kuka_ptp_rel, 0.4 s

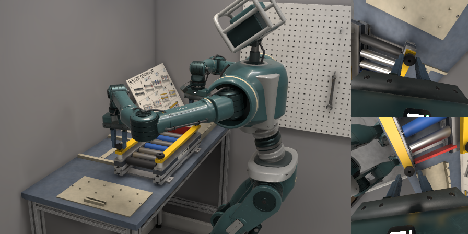R joints 83 38 -78 135 -88 99 17, 291 -109 962, 0 0 -100, 98 -18 0, 42. L joints 81 53 -79 101 -95 95 146, 468 261 931, 0 0 -100, 99 16 0, 31. Torso joints 370. Base. Camera -318 1537 1586, 37 -86 -34, -92 -40 1

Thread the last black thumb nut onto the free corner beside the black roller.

R: PTP_REL {A1 -0.06, A2 -0.04, A3 0.09, A4 -0.06, A5 0.01, A6 0.13, A7 -45.33}
L: PTP_REL {A1 0.02, A2 0.31, A3 -0.10, A4 0.31, A5 0.02, A6 -0.38, A7 -45.56}
L: GRIP(1.6)
